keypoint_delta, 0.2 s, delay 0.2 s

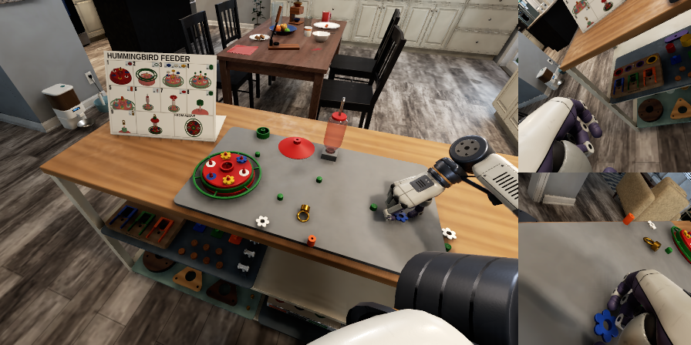R 376 537 385, -2 100 0, -98 -2 -19, 25, tips 16 19 106, 17 73 107, 6 44 74, -10 40 66, -21 39 60. L -503 471 70, -1 100 9, 14 9 -99, 23, tips 17 -20 106, 16 -73 108, 6 -44 74, -10 -40 66, -21 -39 59. Base. Head -33 44. Camera 547, 0 69 72, 100 0 0

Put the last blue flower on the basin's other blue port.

R500502500493500498506500501t500503500i501493500m500500500r500500500l500500500 L500500500501500496499500505t500500500i500500500m500500500l500500500 B500500500
